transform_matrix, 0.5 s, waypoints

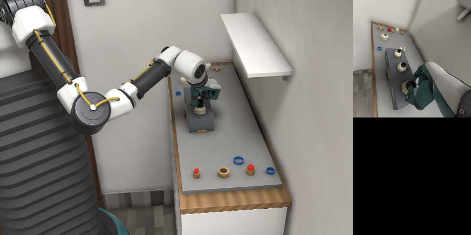R 457 -372 99, -3 14 -99, 96 28 1, 7, tips 18 30 106, 18 60 107, 6 44 66, -10 41 60, -21 40 54. Base. Camera -264 -1292 796, 47 70 -54, 81 -58 -3
matrix: -0.275 0.961 -0.033 0.457 0.951 0.277 0.139 -0.372 0.143 0.007 -0.990 0.099; gripper: 0.007; thumb: 0.018 0.030 0.106; index: 0.018 0.060 0.107; middle: 0.006 0.044 0.066; ring: -0.010 0.041 0.060; little: -0.021 0.040 0.054
base: 0.000 0.000 0.000

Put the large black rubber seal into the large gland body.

matrix: -0.277 0.961 -0.002 0.458 0.961 0.277 0.020 -0.374 0.020 0.004 -1.000 0.093; gripper: 0.005; thumb: 0.018 0.031 0.105; index: 0.018 0.057 0.106
